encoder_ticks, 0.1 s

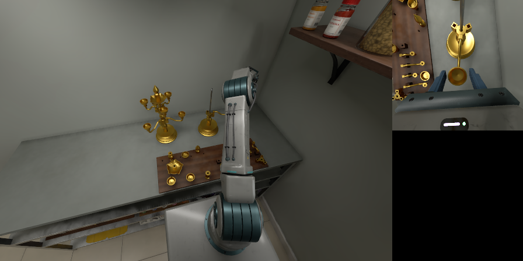R joints 16 58 -28 58 41 83 46, 647 -250 194, 1 35 -94, 100 -3 0, 56. Torso joints 604. Base. Camera 0 131 783, 65 -16 -75, -24 -97 0
2235,2710,1729,2709,2513,2991,2573,56,604,0,0,2048

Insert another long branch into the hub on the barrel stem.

2236,2710,1729,2708,2513,2991,2573,56,604,0,0,2048
